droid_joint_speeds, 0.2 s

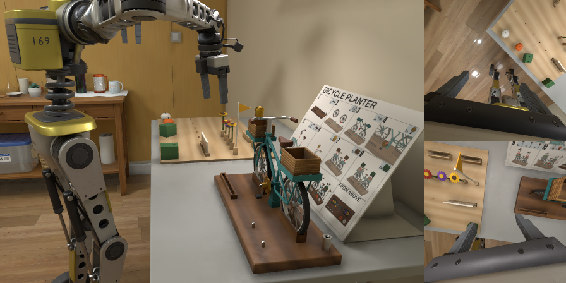R joints 51 102 -55 129 89 -76 38, 307 -402 232, 13 -2 -99, -16 -99 0, 86. L joints 122 53 -96 117 116 -98 65, 354 197 381, 0 0 -100, 0 -100 0, 110. Torso joints 484. Base. Camera -334 -1144 404, 62 73 -30, 76 -65 1

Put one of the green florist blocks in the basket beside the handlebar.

[-0.10, -0.83, 0.19, 0.22, -0.41, -0.43, 0.70, 0.23, 0.00, 0.00, 0.00, 0.00, 0.00, 0.00, 0.00, 0.00, 0.000, 0.000, 0.000, 0.00]
